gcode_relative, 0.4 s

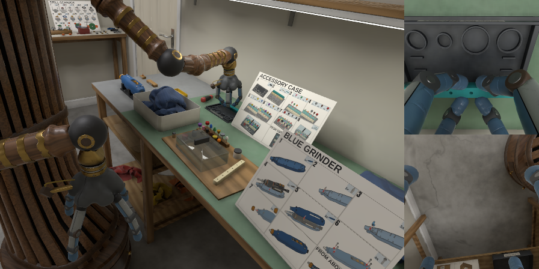R 503 -303 57, 0 0 -100, 0 100 0, 195, tips 0 -110 179, 109 0 179, 0 109 179, -109 0 179. L 600 690 41, 9 11 -99, -98 -16 -11, 25, tips 0 22 178, 22 1 178, -1 -22 178, -22 -1 178. Base. Camera 903 -734 663, -26 83 -50, 94 34 7

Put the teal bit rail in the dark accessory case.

T2 G91 G1 X-2.2 Y1.8 Z-5.6 A0.0 B0.0 C0.0 S9.6
